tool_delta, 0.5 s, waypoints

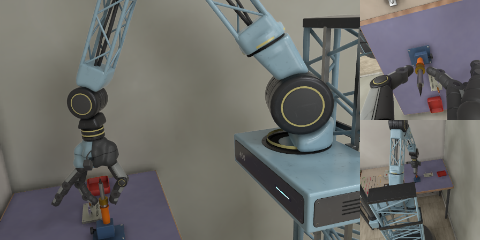R -249 463 857, 0 100 0, -100 0 3, 32, tips 0 -28 175, 30 121 160, 0 27 178, -30 121 160. Camera 591, -2 29 96, 100 7 0

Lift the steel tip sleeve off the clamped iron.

R500500498500500490500t500501500i500504497m500500500r500502498
